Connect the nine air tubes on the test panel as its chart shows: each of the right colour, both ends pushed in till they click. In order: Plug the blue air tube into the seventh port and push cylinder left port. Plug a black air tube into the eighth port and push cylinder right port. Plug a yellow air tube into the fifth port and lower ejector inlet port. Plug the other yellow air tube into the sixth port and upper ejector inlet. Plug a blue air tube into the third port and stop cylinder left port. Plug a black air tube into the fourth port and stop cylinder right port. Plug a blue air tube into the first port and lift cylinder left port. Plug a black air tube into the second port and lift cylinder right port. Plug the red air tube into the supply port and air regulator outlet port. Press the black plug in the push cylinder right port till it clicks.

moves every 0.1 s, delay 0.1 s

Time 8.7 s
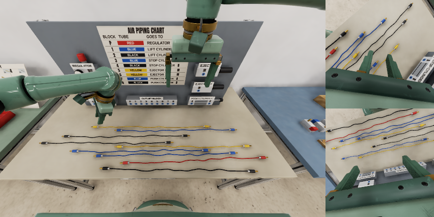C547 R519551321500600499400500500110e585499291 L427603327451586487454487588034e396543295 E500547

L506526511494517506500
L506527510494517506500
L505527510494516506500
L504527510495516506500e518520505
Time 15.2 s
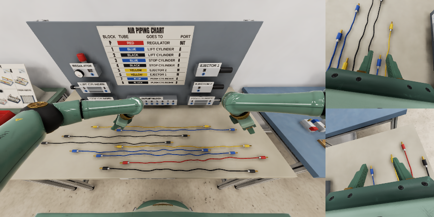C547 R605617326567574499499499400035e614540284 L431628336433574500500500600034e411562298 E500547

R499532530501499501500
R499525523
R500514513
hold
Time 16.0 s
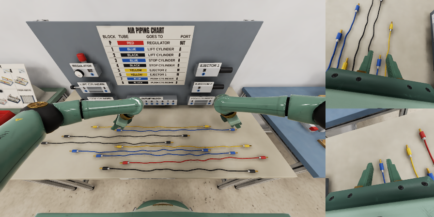C547 R605628336567574500500500400034e607548289 L431628336433574500500500600034e411562298 E500547

R502517501 L504516503
R502524501 L505522504
R502524501 L505523504
R501522500 L504521502
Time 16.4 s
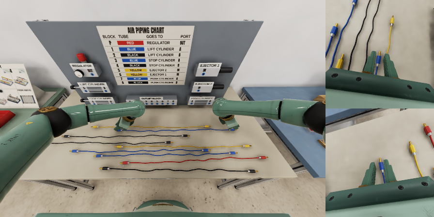C547 R606637337567574499500500400021e605554290 L433637338433574499500501600021e416568298 E500547

R501519500 L502518501
R500514500 L501514500
R500510500 L500510500
hold
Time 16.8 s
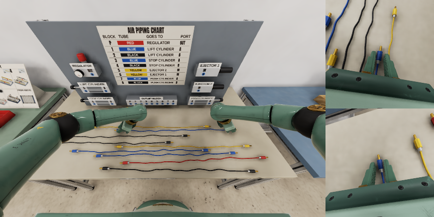C547 R606644337567574500500500400021e602558290 L434643338433574500500500600021e419572297 E500547

hold
hold
R500500500500499500479 L500500500500500500479
hold
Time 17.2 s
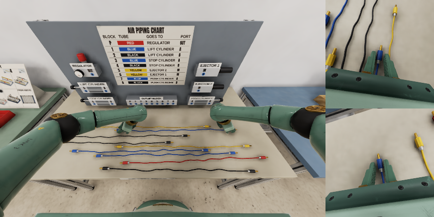C547 R606644337567574500500500400019e602559290 L434644338433574500500500600013e419572297 E500547

hold
R500499499
R499497499 L501498499
R497485499500499500500 L503486499500502500500
R494471499500497500500 L507471500500504500500
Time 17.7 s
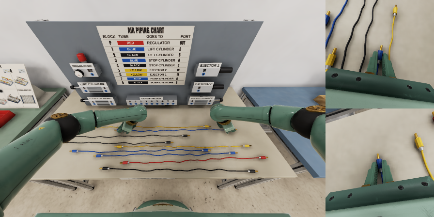C547 R606644337567574500501500400013e603557290 L434643338433574500500500600013e418571297 E500547

R489464498500491500500 L515463499500509500500
R484464497500485499500 L522462498500515500500
R480466497500482499500e511478495 L528464498500518500500
R476467498500481499500 L533467498500518500500
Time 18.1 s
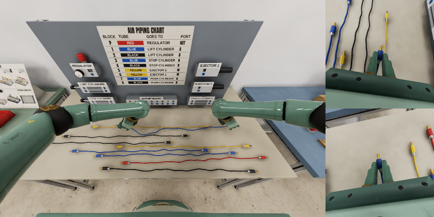C547 R600629337566574512517500402013e609548288 L441628338434575512517499598013e416562300 E500547

R474469498500481500500 L535470498500518500500e514474512
R473470498500481500500 L537472498499519501500e517474512
R472470498500482499500 L537472498499519501500e519473510
R471471499500482499500 L537472498500518500500e518476508
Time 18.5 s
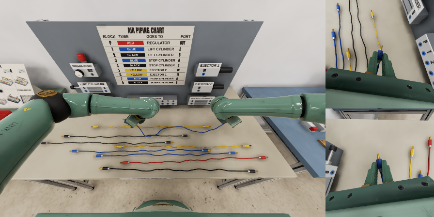C547 R589615336560574530544501410013e612541286 L457615337440574530544500590013e423551305 E500547

R471471499499481500500 L536472498500518499500
R471472499499481500500 L537473499500519500500
R470475501500481500500 L538474501500519500500
R468479505500481500500 L538478503500519500500e517490502
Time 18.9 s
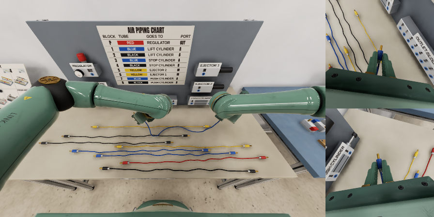C547 R576603336549574545567500426013e612536286 L473603336450574545567500574013e430544307 E500547

R468489511500481500500 L539487508500519500500e518499501
R468499516500481500500 L539497513500519500500e517514500
R473512520500481500500 L536510518500519500500e512532497
R478520523501481500500 L530519523500519499500e507538494
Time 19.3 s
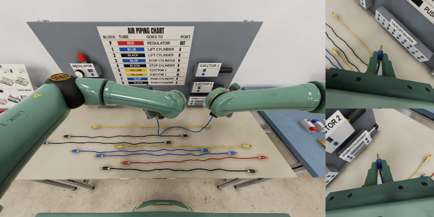C547 R563600341535574557585499448013e609537289 L489599340464574557585501552013e438549307 E500547

R482525524501481501500 L524526525501519499500e502537492
R485528524500481501500 L521531525501519499500e500532492
R487529524500481500500 L519532525501520499500
R488530524501480500500 L517533526500520500500
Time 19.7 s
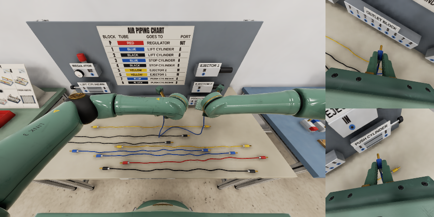C547 R556611352518575564596499473013e607545290 L500610351481575564596500528013e439562304 E500547

R489530524501481501500 L516533527500519500500
R490529524500483501500e492510504 L515532527500518499500
R491527523500489500500e486509508 L511529524500511499500
R494523521 L507523521501504499500
